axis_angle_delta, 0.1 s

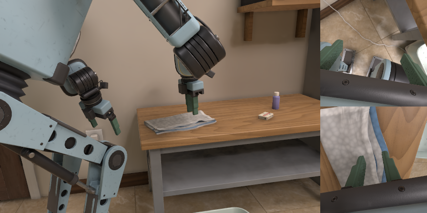R 438 -261 526, 6 -3 -100, -48 -87 0, 32. L 183 -39 500, 36 9 -93, 7 -100 -7, 110. Camera -341 -722 822, 75 60 -29, 61 -79 -6

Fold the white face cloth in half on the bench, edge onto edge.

right position: -3.9 2.9 -0.4; rotation: -0.07 -0.09 -0.99 8.6
left position: 0.0 0.0 0.0
